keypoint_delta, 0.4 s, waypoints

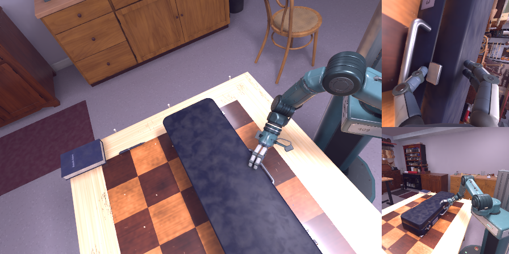R 90 821 382, -49 56 -67, -33 -83 -45, 64, tips 0 -40 122, 10 39 123, -10 39 123. Camera 1694, -15 81 57, 98 18 0

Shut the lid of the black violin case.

R501503501501505501498498497t500500501i500500500m500500500
